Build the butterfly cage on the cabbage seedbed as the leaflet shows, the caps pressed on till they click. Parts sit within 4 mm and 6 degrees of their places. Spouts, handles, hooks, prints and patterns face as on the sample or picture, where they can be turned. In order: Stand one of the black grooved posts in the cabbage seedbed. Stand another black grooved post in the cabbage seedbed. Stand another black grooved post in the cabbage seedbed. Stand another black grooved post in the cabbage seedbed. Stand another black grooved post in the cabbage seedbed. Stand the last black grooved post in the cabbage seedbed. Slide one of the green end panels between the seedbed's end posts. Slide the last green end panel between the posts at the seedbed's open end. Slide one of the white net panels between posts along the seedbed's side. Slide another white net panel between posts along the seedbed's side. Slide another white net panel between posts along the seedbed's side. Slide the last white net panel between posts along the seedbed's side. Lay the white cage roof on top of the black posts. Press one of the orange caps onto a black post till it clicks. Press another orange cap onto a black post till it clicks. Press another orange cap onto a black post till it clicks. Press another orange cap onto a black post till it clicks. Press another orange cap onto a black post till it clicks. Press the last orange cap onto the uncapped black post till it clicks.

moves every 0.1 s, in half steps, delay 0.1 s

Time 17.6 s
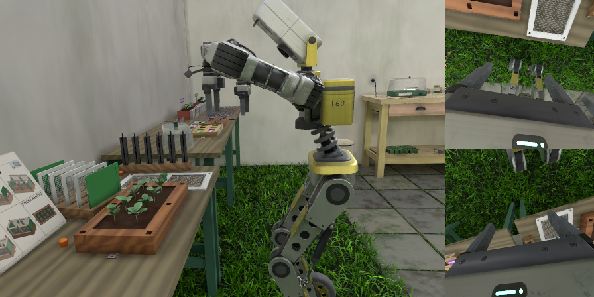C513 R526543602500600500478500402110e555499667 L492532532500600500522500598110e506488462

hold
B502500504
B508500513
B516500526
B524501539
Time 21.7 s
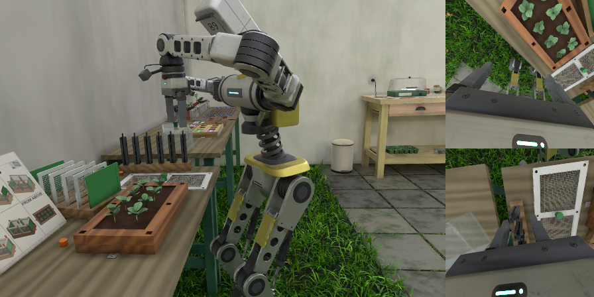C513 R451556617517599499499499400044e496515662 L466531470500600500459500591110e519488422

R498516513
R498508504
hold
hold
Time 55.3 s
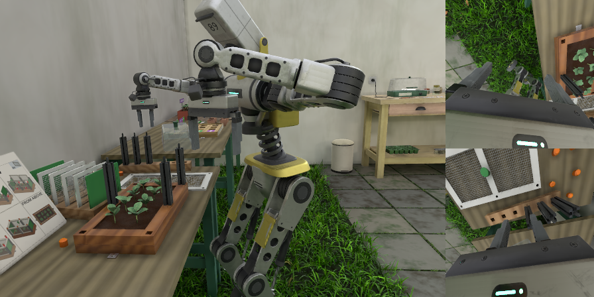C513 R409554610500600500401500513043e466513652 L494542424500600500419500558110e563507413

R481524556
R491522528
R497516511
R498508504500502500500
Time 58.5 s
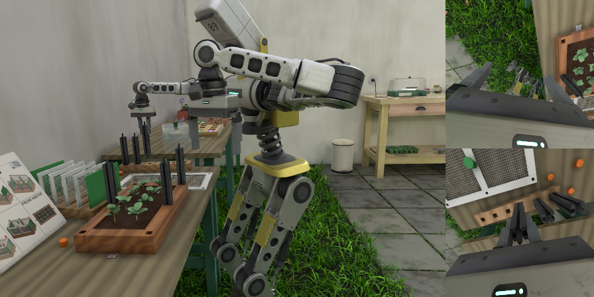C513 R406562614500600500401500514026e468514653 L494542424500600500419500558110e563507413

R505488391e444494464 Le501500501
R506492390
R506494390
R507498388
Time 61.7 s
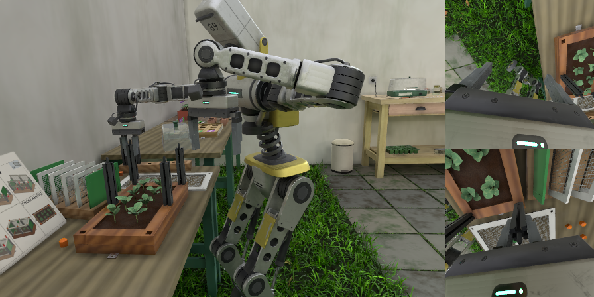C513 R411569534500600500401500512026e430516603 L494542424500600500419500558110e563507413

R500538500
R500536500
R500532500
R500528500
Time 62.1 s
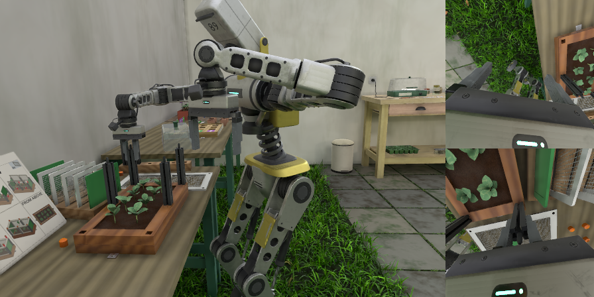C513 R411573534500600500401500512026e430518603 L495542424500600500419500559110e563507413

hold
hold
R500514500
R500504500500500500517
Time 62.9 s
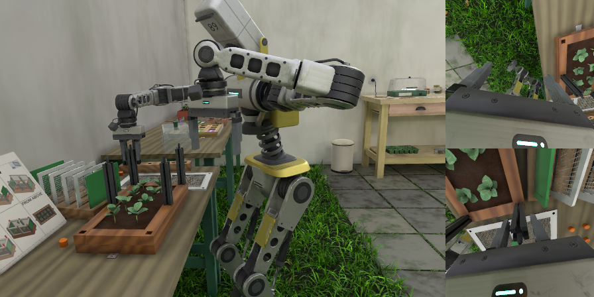C513 R411574533500600500401500512043e430518603 L494542423500600500419500558110e563507413

hold
hold
R500486500
R500470500
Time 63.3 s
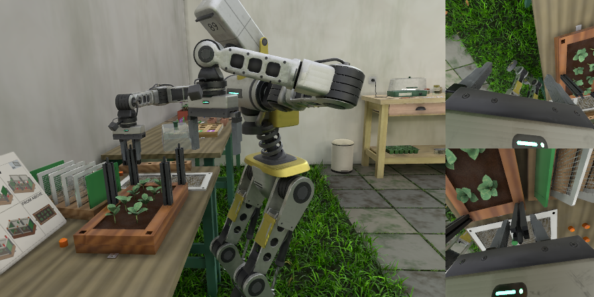C513 R411573534500600500401500512043e430518603 L494542424500600500419500558110e563507413

R499454499
R500446500
R500442500
R500442506
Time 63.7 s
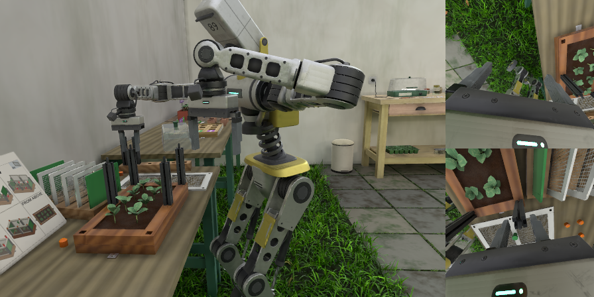C513 R411563534500600500401500512043e430514603 L494542424500600500419500559110e563507413

R492450532
R485462566500498500500
R479476591
R477490604500496500500e532494580
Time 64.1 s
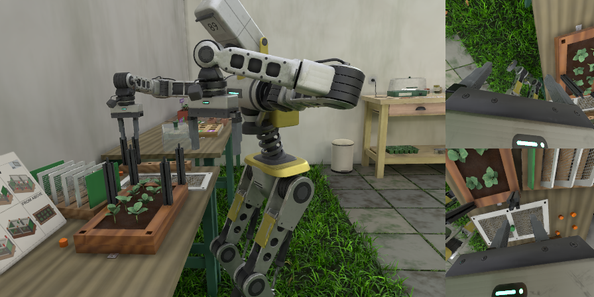C513 R409553543500600500401500511043e431510609 L494542423500600500419500559110e563507413

R477498607
R476500608501496499500
R476502608
R476504608500498500500
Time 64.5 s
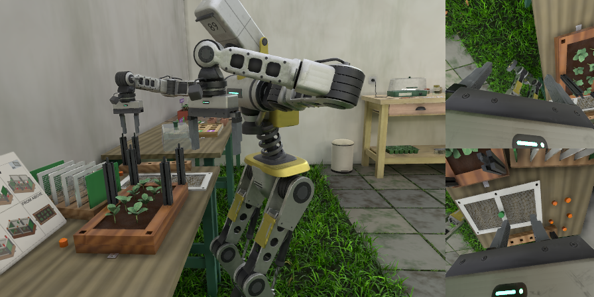C513 R404553566500600500400500508043e439510625 L494542424500600500419500558110e563507413

R477502607500496500500
R477502607
R474502607
R474504607501498501500
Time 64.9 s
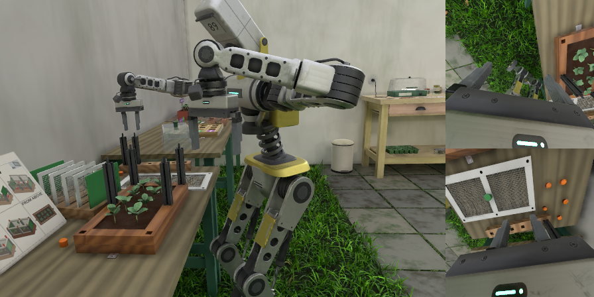C513 R399553589500600499400501506043e448512638 L494542424500600500419500558110e563507413

R477504604501496501500
R479506600500496500500
R479512594
R481520584503498500500
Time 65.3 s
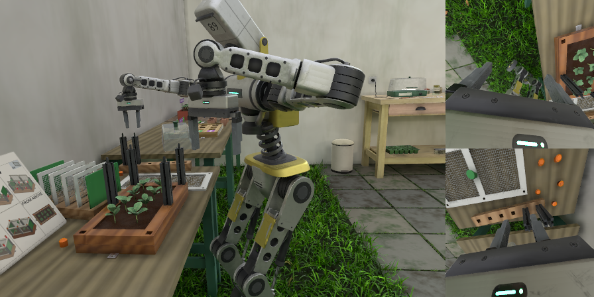C513 R394554611500600499400500504043e455513645 L494542424500600500419500558110e563507413

R488522558
R495522530500498500500
R497516511
hold
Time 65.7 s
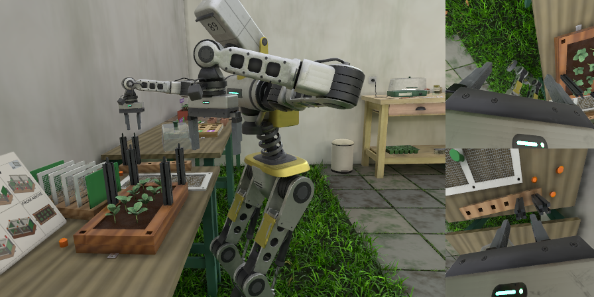C513 R391559621501600500400501503043e458514647 L494542424500600500419500558110e563507413

hold
R499500499
hold
hold
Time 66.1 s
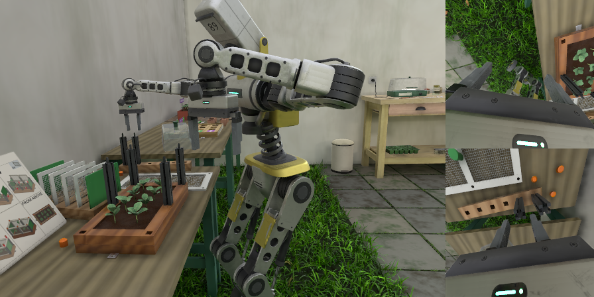C513 R391559621500600500400500503043e458514647 L494542424500600500419500558110e563507413

hold
R500510500
R500524500501500501500
R500542500
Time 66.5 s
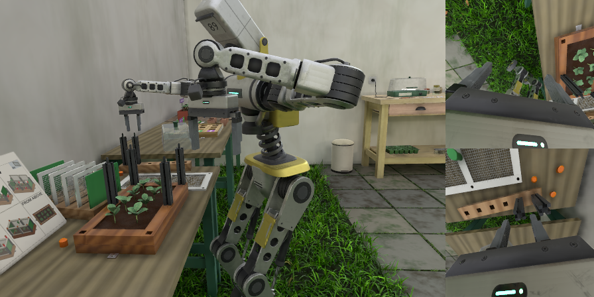C513 R391561621500600500400500503043e458514647 L494542423500600500419500558110e563507413

R500554500
R500558500
R501556501
R500544500
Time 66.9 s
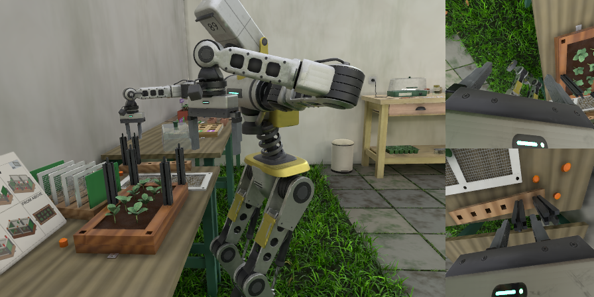C513 R391572621500600500400500503043e458515647 L494542424500600500419500559110e563507413

R500530500
R500516500
hold
hold
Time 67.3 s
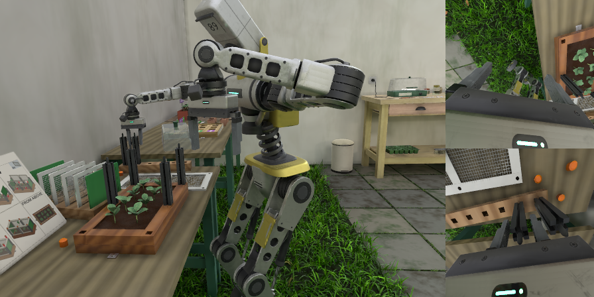C513 R391578621500600500400500503043e458517647 L494542424500600500419500559110e563507413

R500498500500500500460
R500498500500500500460
R500500500500500500460
hold
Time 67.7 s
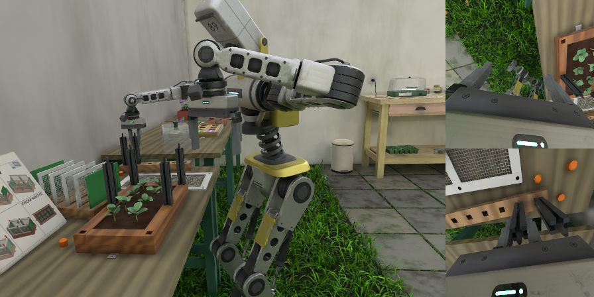C513 R391577621500600500400500503025e458517647 L494542424500600500419500558110e563507413

R500500500
hold
hold
R499488499
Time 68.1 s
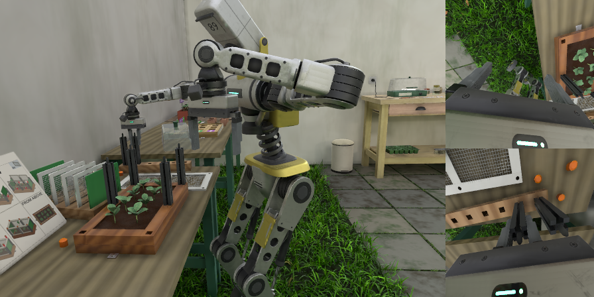C513 R391577621500600500400500503026e458517647 L494542424500600500419500558110e563507413

R499472499
R500448500
R500430500
R500420500
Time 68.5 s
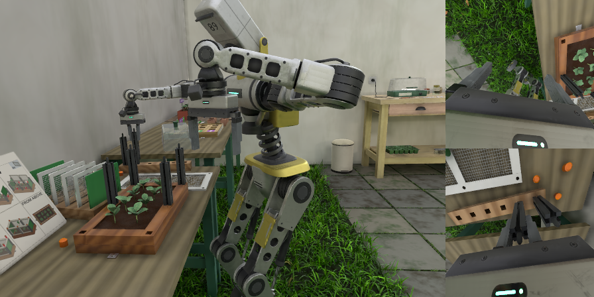C513 R391570621500600500400500503026e458516647 L494542424500600500419500558110e563507413

R500418500
R500418500e492480494 Le501500501
R500418500
R500418500
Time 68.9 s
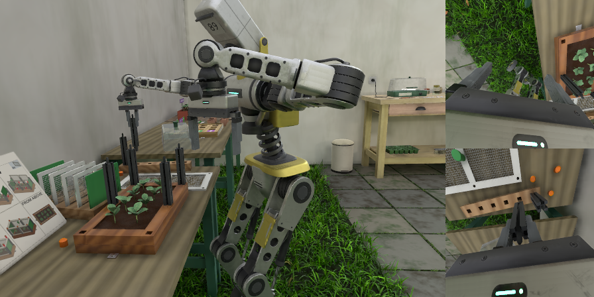C513 R391552621500600500400500503026e457513647 L494542424500600500419500558110e563507413

R500426500
R500442500
R500462500
R500482500
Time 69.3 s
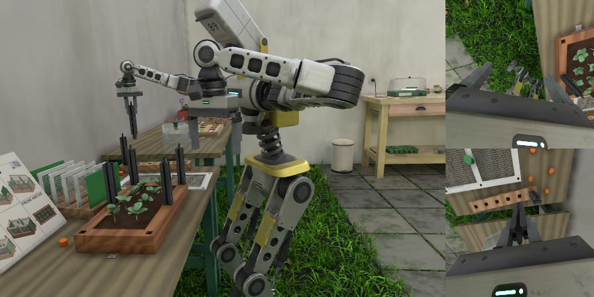C513 R391538621500600500400500503026e455510644 L494542423500600500419500558110e563507413

hold
hold
hold
hold
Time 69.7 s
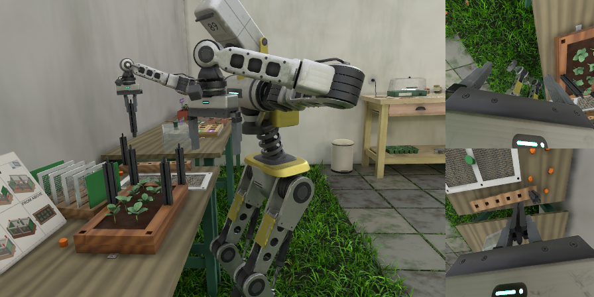C513 R391537621500600500400500503026e454509644 L494542424500600500419500559110e563507413

hold
R499500499
hold
hold
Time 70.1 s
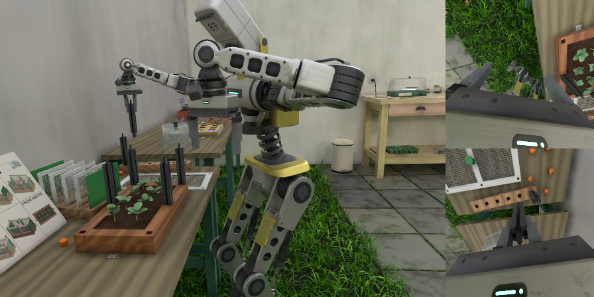C513 R391537621500600500400500503026e454509644 L494542424500600500419500559110e563507413

hold
B500500503
B500500512
B501500525
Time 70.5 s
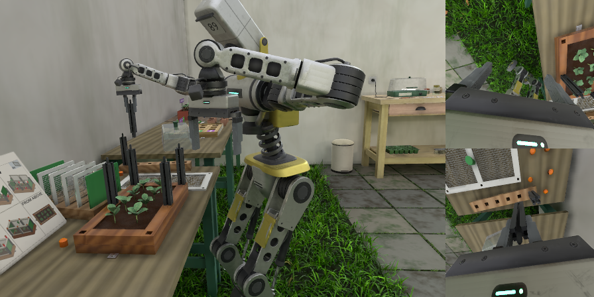C513 R390537620500600500400500502026e454509643 L495542423500600500419500558110e563507413

R500500497 L501500499 B501500538
B502500550
R500500497 L503500500 B502500560
R500498497 B502500568
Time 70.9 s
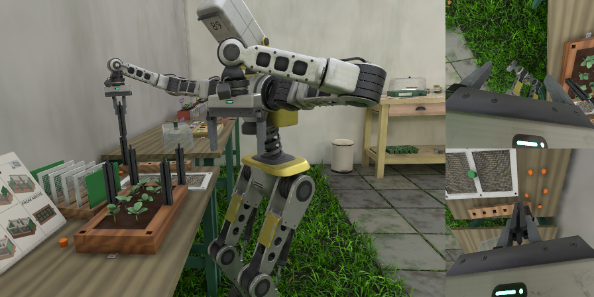C513 R381537601500600500400500490026e443509634 L509542419500600500412500548110e576507416

L501500499 B502500573
B503500576
L501500499500498500500 B503500577
B503501575
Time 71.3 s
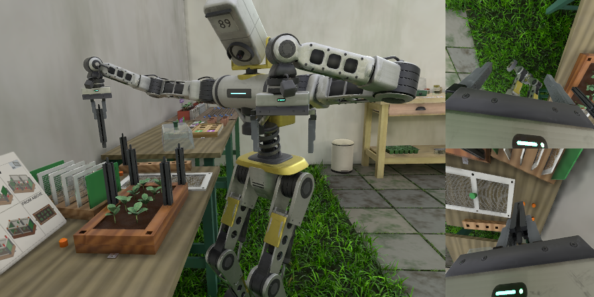C513 R371537565500600500405500469026e425509612 L536542415500600500404500527110e601507427

B502501570
B502500563
L499500501 B502500554
B502500544
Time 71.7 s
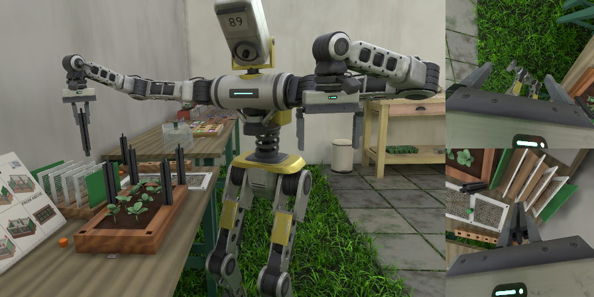C513 R369537531500600500413500450026e412509586 L561542417500600500400500507110e623507443

B501500532
R500500503 B500500518
L499500501500502500500
R498500504 L497500500
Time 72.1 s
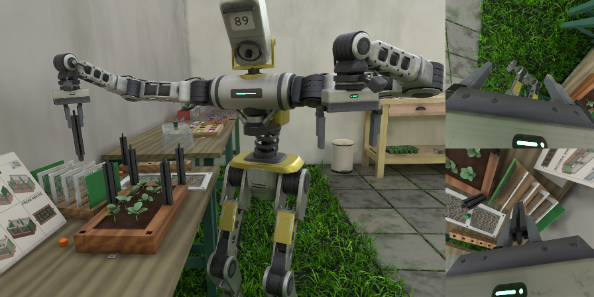C513 R370537518500600500418500443026e408509573 L571542419500600500400500499110e632507451

hold
hold
L500500500
hold
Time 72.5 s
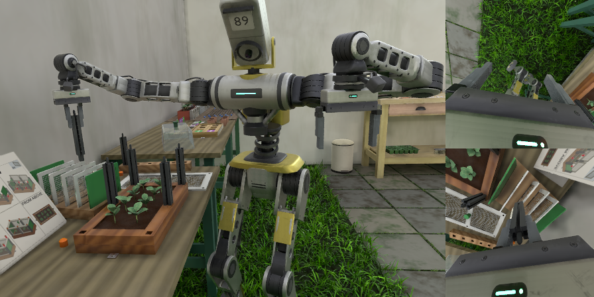C513 R370537518500600500417500444026e408509574 L570542419500600500400500500110e631507451

hold
R506496486500496500500
R515492469500492500500
R527488441500488500500
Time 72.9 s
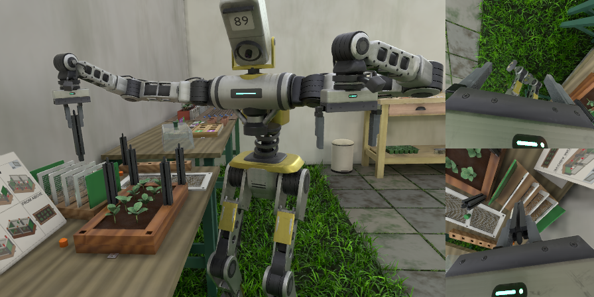C513 R371537516500600500419500442026e408509573 L570542419500600500400500500110e631507451

R538484420500482500500
R545480405500478500500
R548478400500478500500
R548478400500478500500e502468421
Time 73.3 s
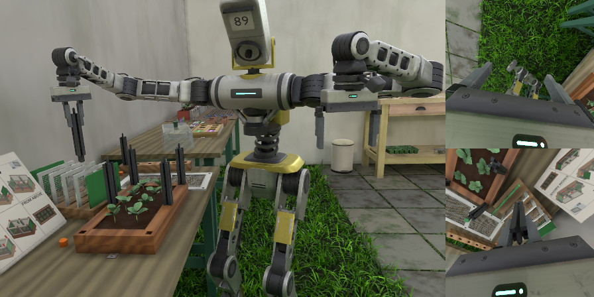C513 R379533499500600500427500432026e406507562 L570542419500600500400500500110e631507451

R548480400500476500500e511454427
R552482401497476500500e513462427
R558488404497476500500e516472424
R565496409500476500500e522474427
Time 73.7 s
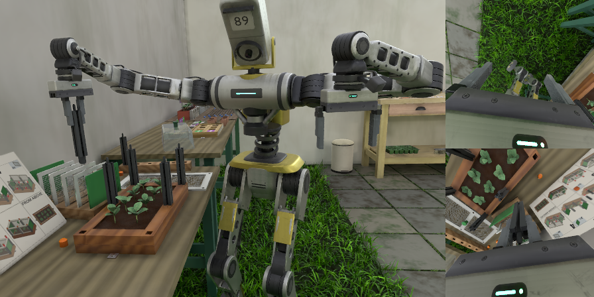C513 R390529478500600500440500420026e408499545 L570542419500600500400500500110e631507451

R572502413500476500500e523480429
R579508420500476500500e523492437
R584518426500476500500e523500440
R588526433500476500500e524502444
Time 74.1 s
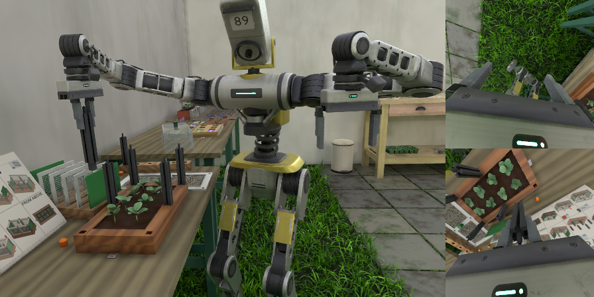C513 R406530460500600500455500411026e413496530 L570542419500600500400500500110e631507451

R591530439499478499500
R592532443499478499500
R591534445499478499500
R586540449500478500500
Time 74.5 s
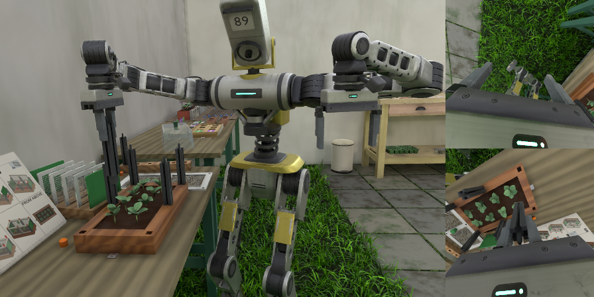C513 R425537447500600500471500404026e418497519 L570542419500600500400500500110e631507451

R579546453500480500500
R569556460500484500500
R556566466500488500500
R540574476499490501500
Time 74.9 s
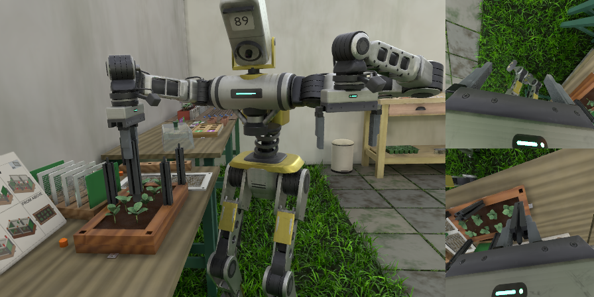C513 R440546438500600500483500401026e425501508 L570542419500600500400500500110e631507451

R526574484499494499500
R513560493499496499500
R504540499
R500520500
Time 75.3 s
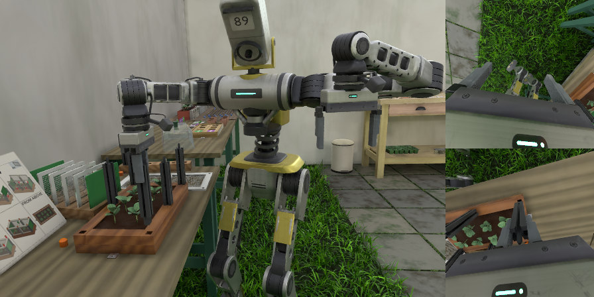C513 R447562435500600500489500401026e427508504 L570542419500600500400500500110e631507451

R499508499
hold
hold
hold
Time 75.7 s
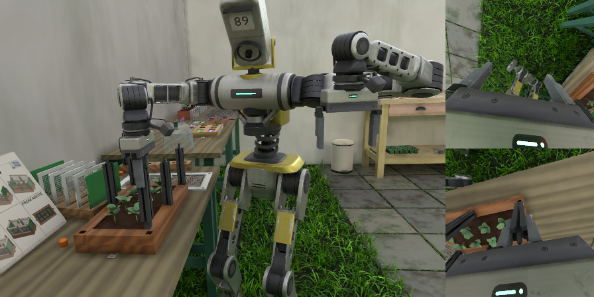C513 R447564434500600500489500401026e427509504 L570542419500600500400500500110e631507451

hold
hold
R500498500
hold
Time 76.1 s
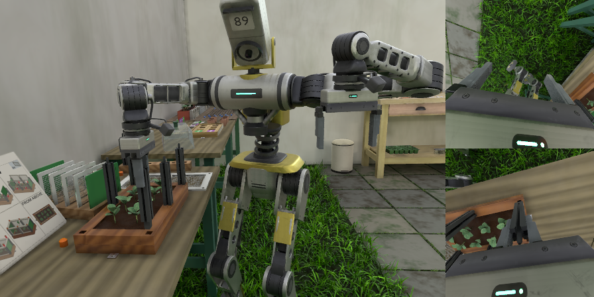C513 R447564435500600500489500401026e427509504 L570542419500600500400500500110e631507451

R500498500
hold
hold
R501506501501500501500
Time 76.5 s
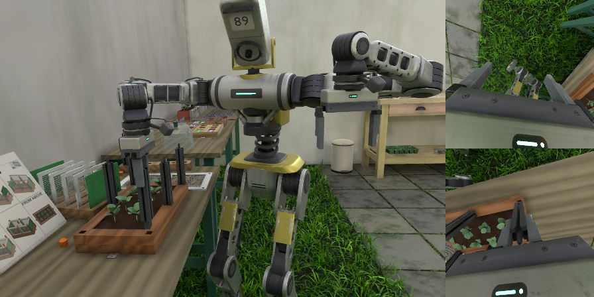C513 R447564435500600500489500401026e427509504 L570542419500600500400500500110e631507451

R503514500
R503518500
R500518500500502500500
R500518500
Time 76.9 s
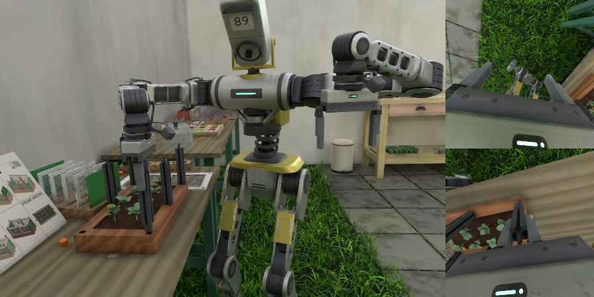C513 R447567435499600500488500401026e427510504 L570542419500600500400500500110e631507451

R500518500
R500522500
R500530500
R500538500
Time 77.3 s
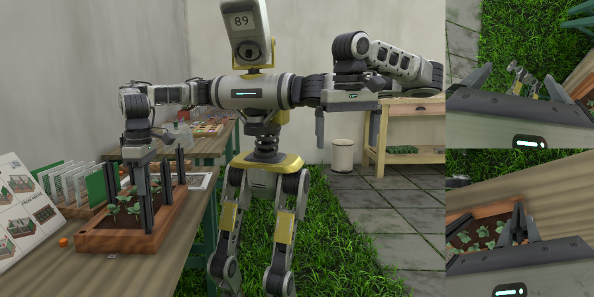C513 R447570435499600500488500401026e427512504 L570542419500600500400500500110e631507451

R500540500
R500538500
R500532500
R501534501
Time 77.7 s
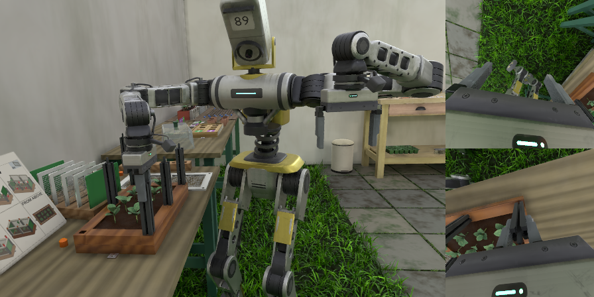C513 R447574434499600500488500401026e428514503 L570542420500600500400500500110e631507451

hold
hold
R501518501
R501504501500500500517
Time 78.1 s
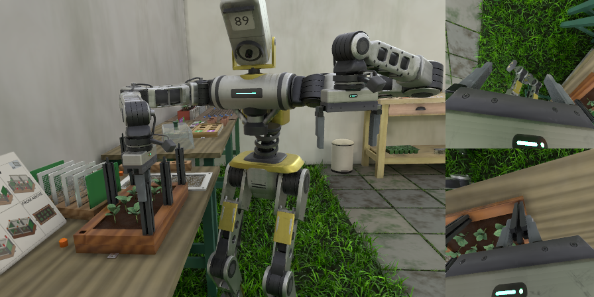C513 R447574434499600500488500401026e428514503 L570542420500600500400500500110e631507451

R501500501
hold
hold
hold
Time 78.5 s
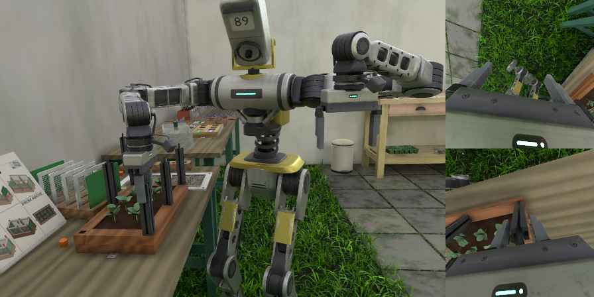C513 R447574435499600500488500401043e427514504 L570542419500600500400500499110e631507451

hold
R500486500
R500470500
R500454500
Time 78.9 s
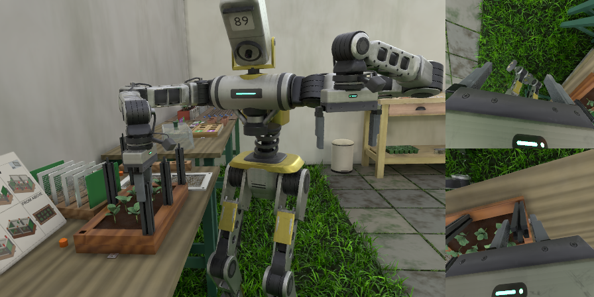C513 R447572435499600500488500401043e427514504 L570542419500600500400500500110e631507451

R499446501
R499442501
R497440503
R491436517500504500500
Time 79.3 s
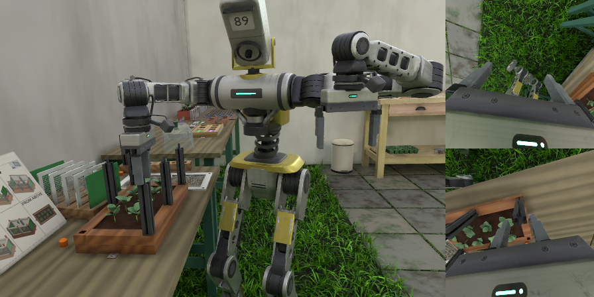C513 R447560435499600500488500401043e427508504 L570542419500600500400500500110e631507451

R479434536500508500500
R463448563499514499500
R451468582497520500500
R445488593497522500500e442492593
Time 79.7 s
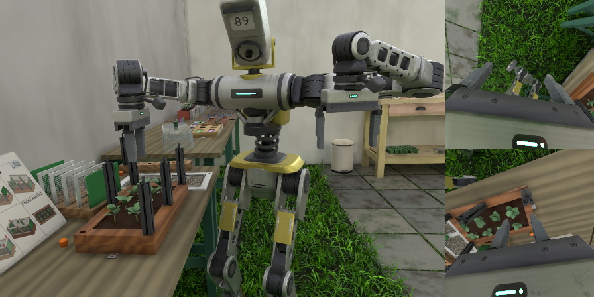C513 R441548444499600499480499402043e422503511 L570542419500600500400500500110e631507451

R446498595499524499500
R446504595499524499500
R445504593499522499500
R443504595499522499500
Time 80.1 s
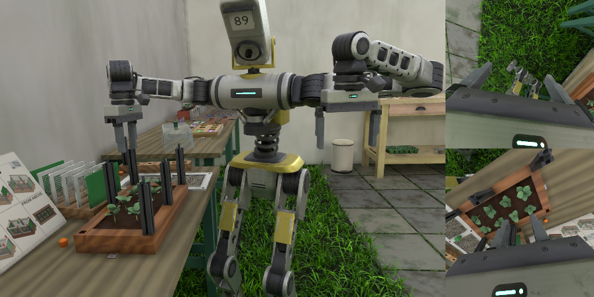C513 R429548464499600497464497407043e411503532 L570542419500600500400500500110e631507451

R443504595499522499500
R445504593499524499500
R445504593499524499500
R448506596499522499500
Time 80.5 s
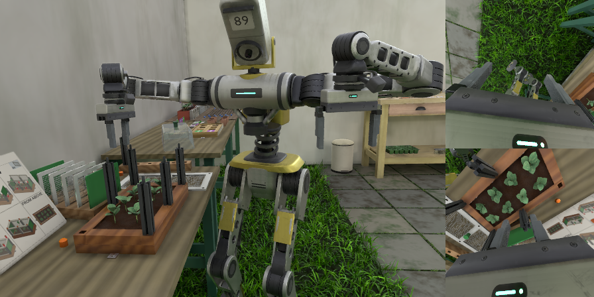C513 R417548484500600495448496415043e406506554 L570542419500600500400500500110e631507451

R449506598499522499500
R451504596499522499500
R453504596499522499500
R456504599499522499500
